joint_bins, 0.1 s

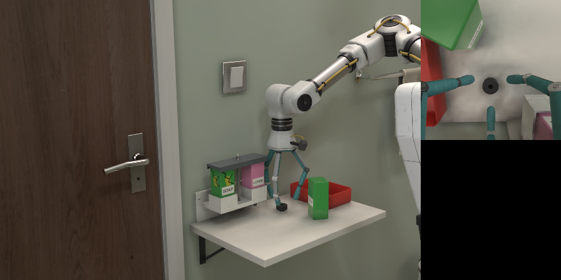R joints 118 19 -120 112 103 -62 22, 533 4 841, 0 0 -100, 46 89 0, 64, tips 0 -39 199, 33 19 199, -33 20 199. Torso joints 276. Camera -567 992 1351, 81 -55 -22, -57 -82 -3

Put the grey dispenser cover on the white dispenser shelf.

137 126 132 129 138 125 145 132 128 126 128 129 128 128 127 129 128 127
